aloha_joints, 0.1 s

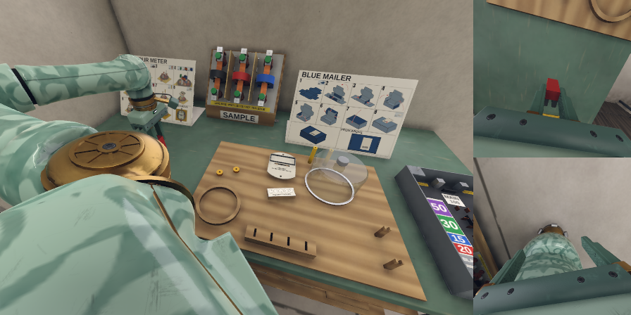R joints 28 23 -115 50 -161 26 -58, 167 -253 440, -1 0 -100, -63 -78 0, 110. L joints 86 134 -87 116 125 -98 -36, 136 605 1002, 0 0 -100, -73 -68 0, 23. Torso joints 329. Base. Head 58 44. Camera 112 70 1369, 38 61 -69, 85 -52 0
[1.493, 2.340, -1.518, 2.016, 2.182, -1.707, -0.628, 0.21, 0.484, 0.400, -2.015, 0.865, -2.803, 0.449, -1.014, 1.00, 0.329, 0.000, 0.000, 0.000, 1.019, 0.767]

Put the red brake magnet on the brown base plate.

[1.533, 2.435, -1.513, 1.903, 2.231, -1.787, -0.791, 0.00, 0.486, 0.402, -2.015, 0.870, -2.805, 0.452, -1.013, 1.00, 0.328, 0.000, 0.000, 0.000, 1.019, 0.767]
